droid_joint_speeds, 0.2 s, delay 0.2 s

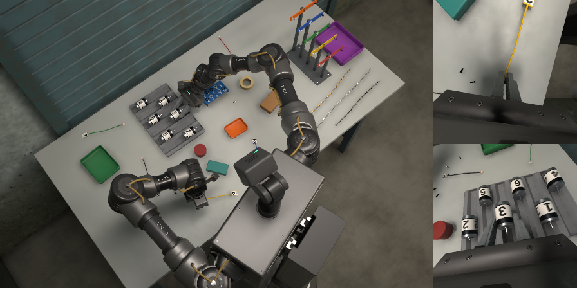R joints 80 48 -107 78 -26 28 -122, 627 -275 55, 24 69 -68, 95 -33 0, 35. L joints 96 -6 -111 121 -68 -7 -87, 330 0 65, 1 -2 -100, -84 54 -2, 7. Torso joints 728. Base. Camera -69 370 1819, 25 -32 -92, -83 -56 -3

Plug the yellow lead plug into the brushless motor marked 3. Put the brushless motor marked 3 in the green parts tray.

[0.14, -0.06, 0.02, 0.15, -0.08, -0.13, -0.03, 1.00, 0.22, 0.42, 0.26, 0.07, 0.01, 0.18, 0.75, 1.00, 0.000, 0.000, 0.000, 0.00]
